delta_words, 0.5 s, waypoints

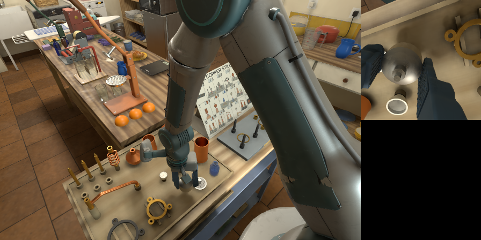R -21 646 396, 0 100 0, -100 0 -8, 48. Base. Camera 738, -2 66 75, 100 3 0

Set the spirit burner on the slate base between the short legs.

R right 129 up 83 away 119 ccw 17 close 9 B500500500
